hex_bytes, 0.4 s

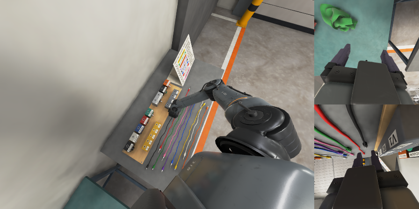R 205 921 380, 36 64 68, -88 0 47, 28. L -448 752 -496, 0 100 0, 71 0 71, 94. Base. Head -45 68. Camera 975, 0 93 37, 100 0 0

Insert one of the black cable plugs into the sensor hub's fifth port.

89B7F19E87F5A2D7FAB3C800800800800800800000800800800800800
